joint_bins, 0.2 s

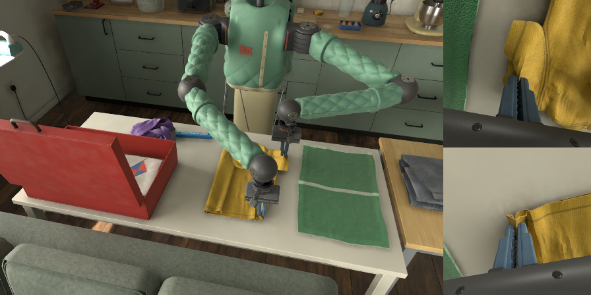R joints 84 -1 -88 46 86 -85 47, 988 157 829, 0 5 -100, 0 -100 -5, 4. L joints 83 52 -88 118 83 -91 67, 676 212 855, 0 3 -100, 0 -100 -3, 3. Torso joints 577. Base. Camera 1752 171 1739, -76 -16 -64, -21 98 1

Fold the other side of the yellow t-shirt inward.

128 133 132 134 130 131 128 13 135 123 126 128 132 122 133 12 127 128 128 128
